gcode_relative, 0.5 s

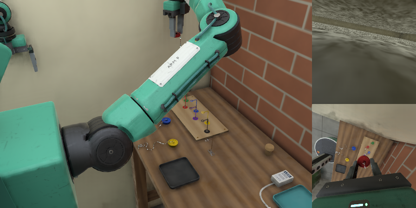R 510 -643 363, -1 1 -100, 49 -87 -1, 38. L 576 -48 293, 0 0 -100, 0 -100 0, 110. Camera -412 -194 709, 78 -30 -55, -38 -93 -3

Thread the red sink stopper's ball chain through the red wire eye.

T1 G91 G1 X0.1 Y-4.5 Z-0.4 A-0.3 B-0.2 C0.1 S32.3
